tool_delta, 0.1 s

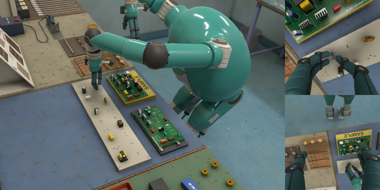R -26 627 1268, 0 100 0, 37 0 -93, 126, tips 0 -75 146, 12 74 147, -12 74 147. L -165 791 1085, 0 100 3, -5 3 -100, 15, tips 0 16 146, 12 -16 147, -12 -15 147. Base. Camera 834, 3 61 79, 100 -5 0

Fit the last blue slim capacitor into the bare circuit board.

R500500500 L500500503500500500499t500500500i500500500m500500500 B500500500
